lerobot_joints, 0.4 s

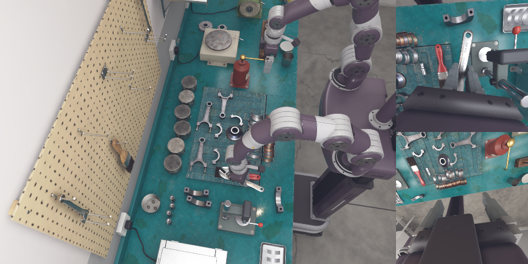R joints 0 10 1 115 0 54 0, 395 -188 1362, 0 0 -100, 0 -100 0, 94. L joints 7 52 12 93 -9 38 -14, 420 252 1095, -27 6 -96, 26 97 -1, 21. Torso joints 990. Camera 494 720 2357, 11 -47 -88, -98 -17 -4
{"right_j1.pos": 0.0, "right_j2.pos": 10.2, "right_j3.pos": 1.3, "right_j4.pos": 114.7, "right_j5.pos": 0.0, "right_j6.pos": 53.8, "right_j7.pos": 0.0, "right_grip.pos": 100, "left_j1.pos": 6.5, "left_j2.pos": 52.2, "left_j3.pos": 12.3, "left_j4.pos": 92.8, "left_j5.pos": -8.9, "left_j6.pos": 37.8, "left_j7.pos": -13.9, "left_grip.pos": 22, "t1.pos": 989.8}

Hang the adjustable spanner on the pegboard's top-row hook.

{"right_j1.pos": 0.0, "right_j2.pos": 10.2, "right_j3.pos": 1.3, "right_j4.pos": 114.7, "right_j5.pos": 0.0, "right_j6.pos": 53.8, "right_j7.pos": 0.0, "right_grip.pos": 100, "left_j1.pos": 3.7, "left_j2.pos": 43.4, "left_j3.pos": 8.4, "left_j4.pos": 93.4, "left_j5.pos": -10.9, "left_j6.pos": 38.6, "left_j7.pos": -35.1, "left_grip.pos": 0, "t1.pos": 989.8}
